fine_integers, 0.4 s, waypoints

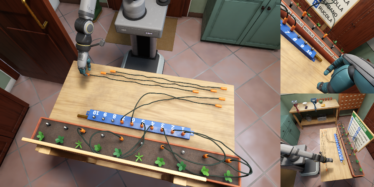R 540 -128 154, 7 -2 -100, 99 -12 7, 12, tips 13 22 105, 13 57 106, 5 36 62. Base. Camera 930 255 892, -40 -12 -91, -21 98 -4
54007,-12825,15390,23094,20397,533,1161,1255,2228,10463,1283,5689,10558,536,3610,6227,0,0,0

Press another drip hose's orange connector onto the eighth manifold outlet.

48478,-17617,9430,19832,19138,-4680,1141,1299,2260,10491,1272,5663,10555,545,3612,6202,-18,-25,0
